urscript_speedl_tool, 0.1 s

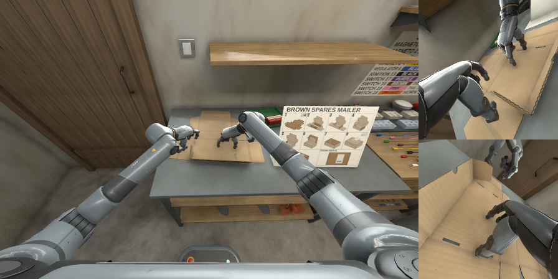R 99 605 508, -3 100 2, -98 -3 21, 51, tips 16 0 124, 28 91 125, 6 45 65, -13 42 58. L -95 545 478, 13 97 18, -57 22 -79, 35, tips 17 -11 112, 27 -81 113, 6 -44 75, -13 -40 67. Base. Head 0 48. Camera 1423, 0 74 67, 100 0 0

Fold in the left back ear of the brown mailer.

speedl(in_tool([0.000, 0.000, 0.000, 0.00, 0.00, 0.00]), a=5) # right
rq_move(123) # right
set_thumb([0.000, -0.014, -0.005]) # right
set_index([0.000, 0.016, -0.005]) # right
set_middle([0.000, -0.005, 0.015]) # right
set_ring([-0.001, 0.000, 0.010]) # right
speedl(in_tool([-0.143, -0.101, 0.019, 0.06, 0.08, 0.30]), a=5) # left
rq_move(162) # left
set_thumb([0.000, 0.000, 0.000]) # left
set_index([0.000, 0.000, 0.000]) # left
set_middle([0.000, 0.000, 0.000]) # left
set_ring([0.000, 0.000, 0.000]) # left
set_base([0.000, 0.000, 0.00])
set_head([0.00, 0.00])
